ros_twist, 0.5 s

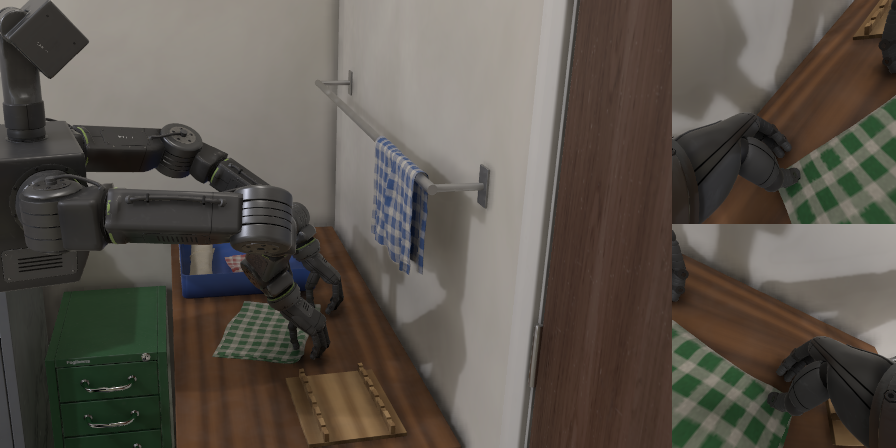R 523 -104 21, -3 20 -98, 84 -52 -13, 24, tips 13 21 104, 17 58 105, 3 57 105, -10 58 102, -23 59 92. L 621 55 21, -17 -3 -98, -84 52 13, 23, tips 13 -22 104, 18 -57 105, 3 -57 105, -11 -58 102, -23 -60 92. Base. Camera -13 -1437 781, 38 86 -33, 92 -40 2

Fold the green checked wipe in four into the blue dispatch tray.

right_twist: {linear: {x: 0.004, y: 0.001, z: 0.057}, angular: {x: -0.04, y: -0.07, z: 0.06}}
right_gripper: {position: 0.037}
right_thumb: {thumb_x: 0.000, thumb_y: -0.009, thumb_z: 0.000}
right_index: {index_x: 0.000, index_y: 0.008, index_z: 0.000}
right_middle: {middle_x: 0.000, middle_y: 0.010, middle_z: 0.000}
right_ring: {ring_x: 0.000, ring_y: 0.010, ring_z: 0.000}
right_little: {little_x: 0.000, little_y: 0.010, little_z: 0.000}
left_twist: {linear: {x: -0.002, y: 0.000, z: 0.056}, angular: {x: -0.04, y: -0.07, z: 0.04}}
left_gripper: {position: 0.037}
left_thumb: {thumb_x: 0.000, thumb_y: 0.010, thumb_z: 0.000}
left_index: {index_x: 0.000, index_y: -0.011, index_z: 0.000}
left_middle: {middle_x: 0.000, middle_y: -0.010, middle_z: 0.000}
left_ring: {ring_x: 0.000, ring_y: -0.011, ring_z: 0.000}
left_little: {little_x: 0.000, little_y: -0.010, little_z: 0.000}
cmd_vel: {linear: {x: 0.000, y: 0.000}, angular: {z: 0.000}}
